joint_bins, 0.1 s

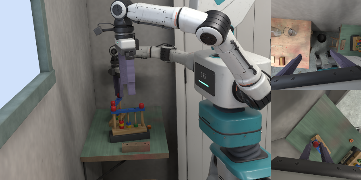R joints 95 79 -91 54 -91 94 -48, 387 -686 139, -1 1 -100, -38 92 1, 35. L joints 144 14 -125 66 -37 99 -140, 474 121 415, 0 0 -100, 0 -100 0, 128. Torso joints 388. Base. Camera 674 1291 750, -18 -94 -28, -98 21 -6

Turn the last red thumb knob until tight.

128 128 128 128 128 128 128 0 128 128 128 128 128 128 128 255 128 128 128 128
